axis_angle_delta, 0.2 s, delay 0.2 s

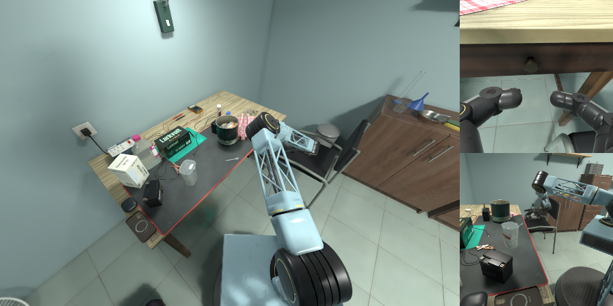R 869 -106 684, 63 62 -47, 70 -71 1, 36, tips 0 -31 158, 30 123 159, 0 28 160, -30 125 157. Base. Head 2 48. Camera 19 206 1498, 67 2 -74, 3 -100 0

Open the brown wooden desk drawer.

position: 0.4 5.3 0.0; rotation: -0.02 0.00 1.00 3.7; gripper: 3.5; thumb: 0.0 0.1 0.0; index: 0.0 0.3 -0.2; middle: 0.0 0.0 0.0; ring: 0.0 -0.1 0.0
base: 0.0 0.0 -2.8
head: 0.1 0.0
